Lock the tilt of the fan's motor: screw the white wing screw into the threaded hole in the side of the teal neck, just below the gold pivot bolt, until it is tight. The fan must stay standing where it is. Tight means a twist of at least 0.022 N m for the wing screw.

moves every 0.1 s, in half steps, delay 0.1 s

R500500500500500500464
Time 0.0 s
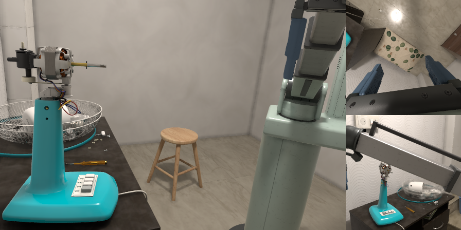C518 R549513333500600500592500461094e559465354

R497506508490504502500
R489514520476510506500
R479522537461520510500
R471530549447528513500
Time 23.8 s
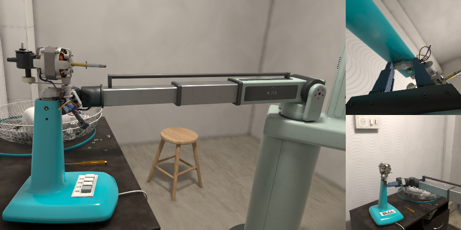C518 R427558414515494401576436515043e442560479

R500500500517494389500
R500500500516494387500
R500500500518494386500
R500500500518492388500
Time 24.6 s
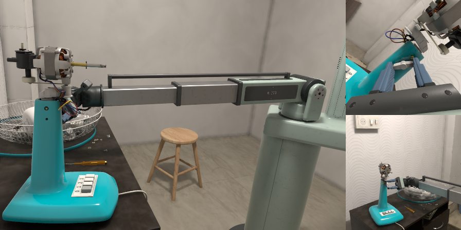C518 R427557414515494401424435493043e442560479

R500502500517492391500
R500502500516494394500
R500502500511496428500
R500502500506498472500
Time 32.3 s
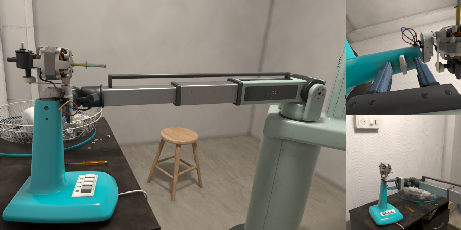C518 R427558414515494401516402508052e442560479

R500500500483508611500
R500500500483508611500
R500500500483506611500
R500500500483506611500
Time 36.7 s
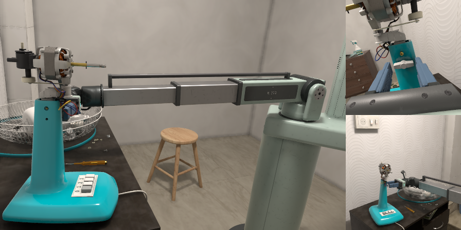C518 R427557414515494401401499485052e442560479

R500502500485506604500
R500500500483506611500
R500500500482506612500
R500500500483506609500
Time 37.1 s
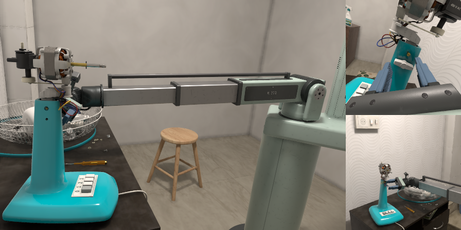C518 R427557414515494401428431493052e442560479

R500500500483508611500
R500500500483508611500
R500500500483506611500
R500500500484506613500
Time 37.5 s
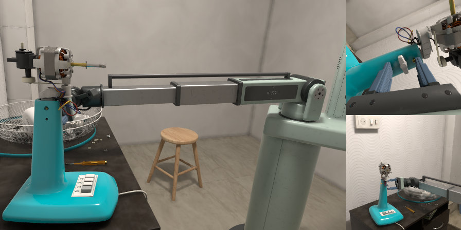C518 R427558414515494401499400506052e442560479

R500500500484506613500
R500500500482506612500
R500500500482506612500
R500500500483508609500
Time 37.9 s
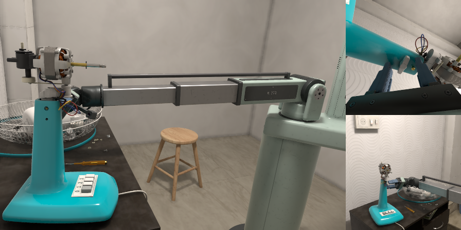C518 R427558414515494401571431515052e442560479

R500500500484508613500
R500500500488506590500
R500500500494502548500
hold
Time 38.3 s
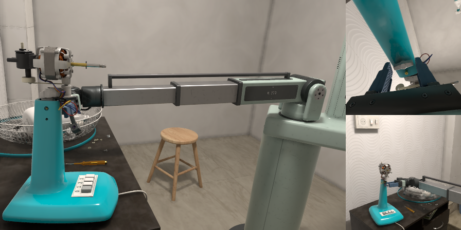C518 R427558414515494401599495515052e442560479

hold
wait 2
R500500500500500500487
hold
hold
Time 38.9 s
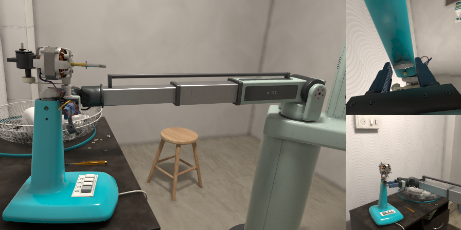C518 R427558414515495401599497515052e442560479

hold
hold
hold
R500500500502500480494
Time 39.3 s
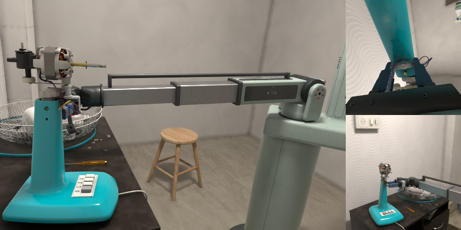C518 R427558414515495401599496515043e442560479

R500500500509496438500
R500500500514494403500
R500500500516494392500
R500500500516494392500
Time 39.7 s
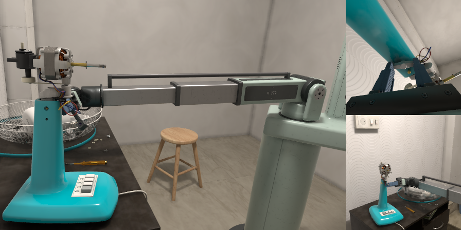C518 R427558414515494401580441516043e442560479

R500500500517494389500
R500500500517494391500
R500500500518494388500
R500500500517494391500
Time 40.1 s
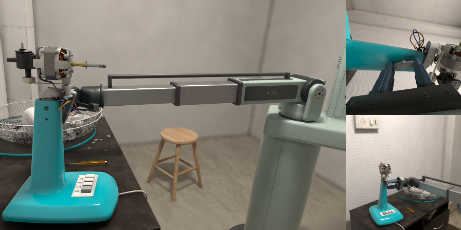C518 R427557414515494401502400506043e442560479

R500500500517494389500
R500500500517494389500
R500500500518492386500
R500500500518492386500
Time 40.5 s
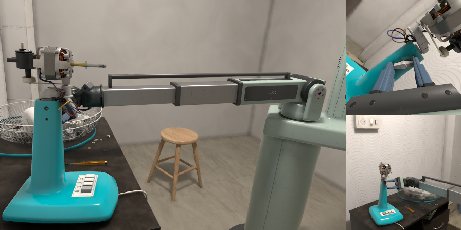C518 R427557414515494401436423495043e442560479

R500500500517494391500
R500500500517494391500
R500502500517492395500
R500502500510494435500
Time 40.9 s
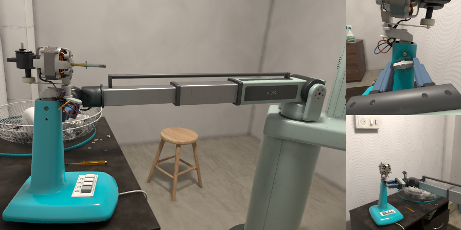C518 R427557414515494401401498485043e442560479

R501502502504498474500
hold
hold
R500502500500498500510
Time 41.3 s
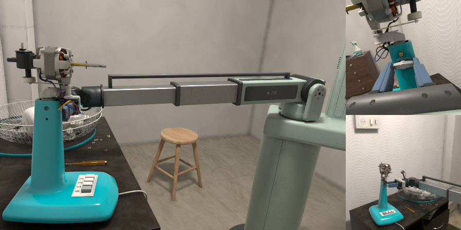C518 R427557414515494401401503485043e442560479

R500502500500500500509
hold
hold
R500500500499500509500
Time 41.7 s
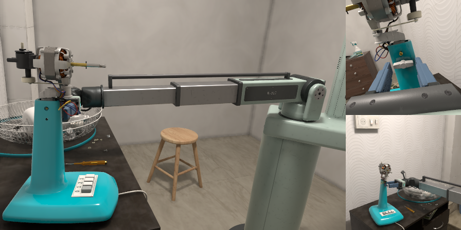C518 R427558414515494401401503485052e442560479

R500498500495502545500
R500498500488504585500
R500500500484506608500
R500502500483506611500
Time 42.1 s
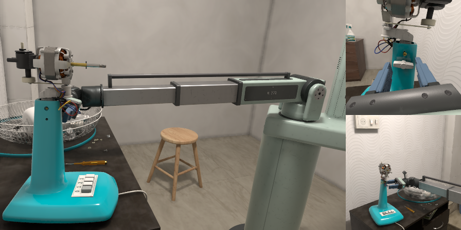C518 R427558414515494401417444491052e442560479

R500500500483506609500
R500500500483506611500
R500500500483506611500
R500500500483506611500
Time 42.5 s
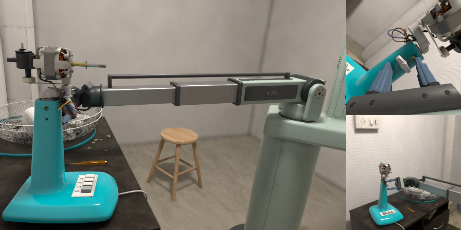C518 R427558414515494401473404501052e442560479

R500500500482506612500
R500500500482508612500
R500500500483508609500
R500500500483508611500
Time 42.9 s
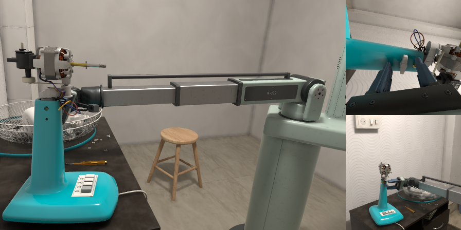C518 R427558414515494401559420514052e442560479

R500500500484506613500
R500500500483506611500
R500500500484506608500
R500500500487506583500
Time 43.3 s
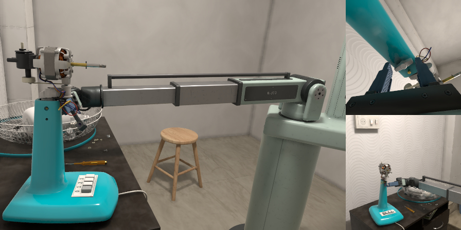C518 R427558414515494401596478516052e442560479

R500500500494504542500
R500500500
hold
hold
R500500500500500500487
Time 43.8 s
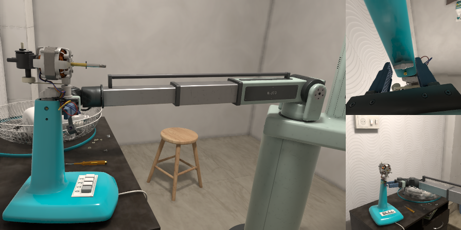C518 R427558414515494401599497515052e442560479

hold
hold
hold
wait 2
R500500500502498490500
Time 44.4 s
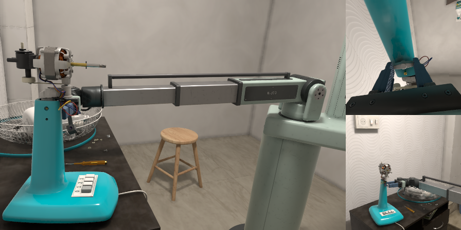C518 R427558414515494401599497515043e442560479

R500500500507496449494
R500500500514494410500
R500500500517494389500
R500500500517494389500
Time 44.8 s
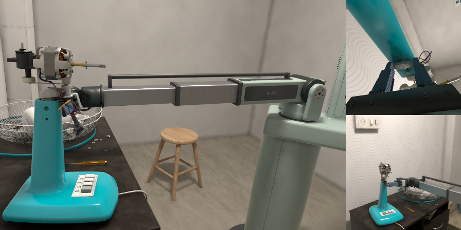C518 R427558414515494401583446516043e442560479

R500500500517492385500
R500500500516492387500
R500500500518494386500
R500500500518494386500
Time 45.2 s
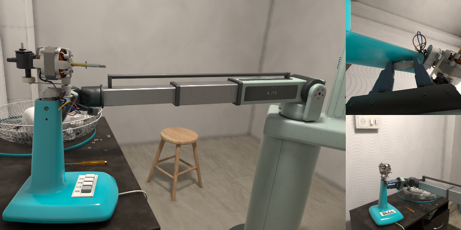C518 R427558414515494401524404510043e442560479

R500500500518494386500
R500500500518492386500
R500500500517492385500
R500502500518494386500
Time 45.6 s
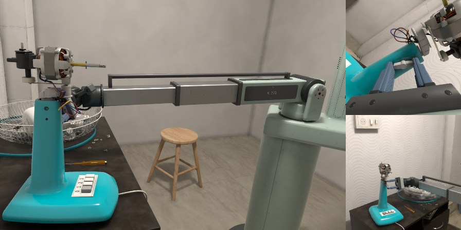C518 R427557414515494401446416497043e442560479

R500502500518494386500
R500502500517494391500
R500502500516494402500
R500502500513494421500
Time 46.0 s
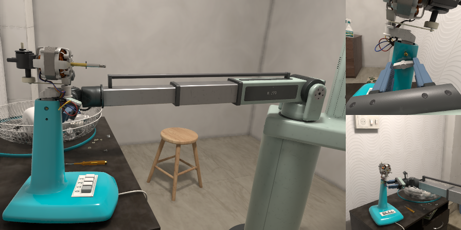C518 R427557414515494401402489486043e442560479

R500502500510496440500
R501500502506498458500
R501500502504498472500
R500500500
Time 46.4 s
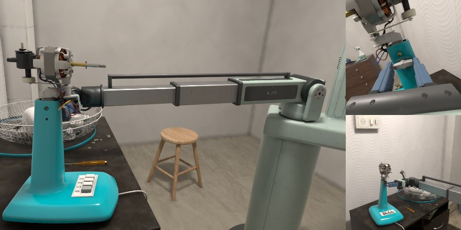C518 R427558414515494401403520484044e442560479

hold
hold
R500500500501500497518
hold
hold
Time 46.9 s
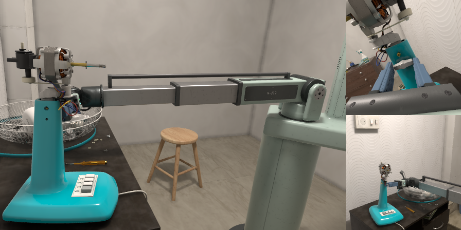C518 R427558414515494401404522484044e442560479

hold
R500500500500500500500
hold
R500500504
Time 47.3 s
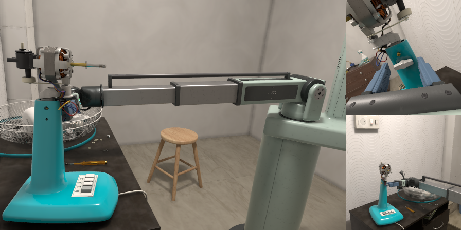C518 R427558414515494401404523484062e442560479

R498500516
R495500530
R491498551
R490494569
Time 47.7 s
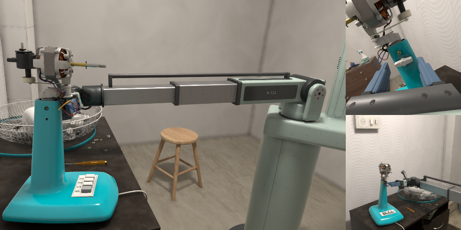C518 R425557422515494401404523484062e441560484

R489484583
R486478586
R488476574
R493480555
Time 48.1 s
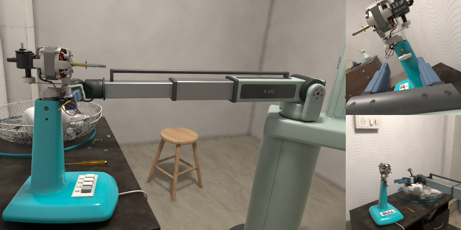C518 R423554437515494401404523484062e439556499

R496488528
hold
hold
hold
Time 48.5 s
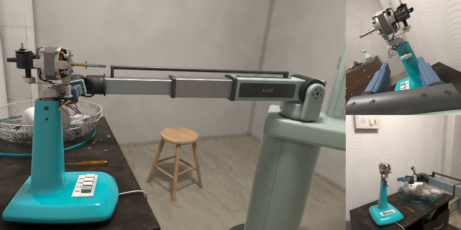C518 R423552441515494401404523484062e439555503

hold
hold
hold
hold
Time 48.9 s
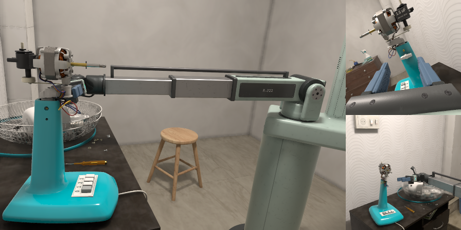C518 R423552441515494401404523484062e439555503

hold
hold
hold
hold
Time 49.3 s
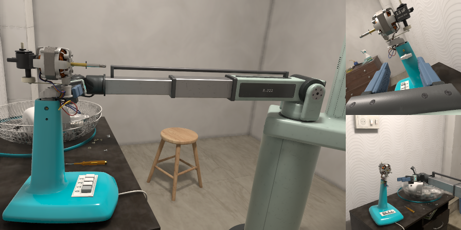C518 R423552441515494401404523484062e439555503

done
